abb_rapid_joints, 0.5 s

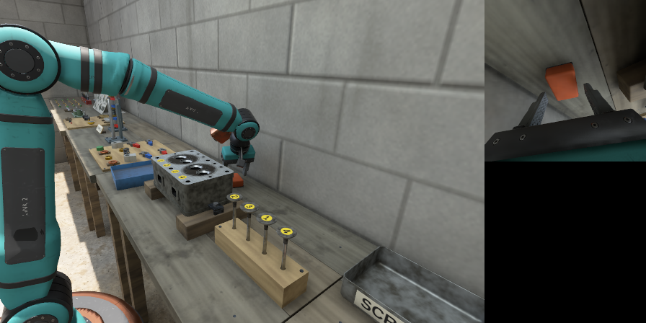R joints 8 4 110 26 63 -87, 700 0 845, 15 37 -92, -92 38 0, 70. Camera 114 -705 1233, 62 70 -35, 76 -66 3
MoveAbsJ [7.8,4.0,109.5,26.0,62.6,-86.8], vmax, fine, tool0;
g_MoveTo 69.6;

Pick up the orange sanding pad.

MoveAbsJ [7.8,4.6,110.8,26.4,61.0,-87.6], vmax, fine, tool0;
